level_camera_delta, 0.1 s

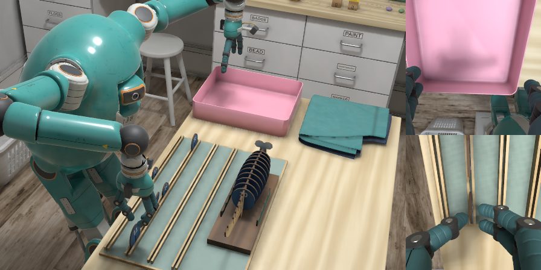R -124 963 1038, 0 100 3, 95 1 -32, 13, tips 0 -15 146, 12 14 146, -12 14 146. L 128 873 1728, 1 100 0, -34 0 -94, 126, tips 0 75 145, 12 -74 147, -12 -74 147. Base. Camera 1062, 2 57 82, 100 -4 0

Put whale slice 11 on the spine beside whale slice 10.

R498502499500501501501t500500500i500499500m500500501 L500500500 B500500500
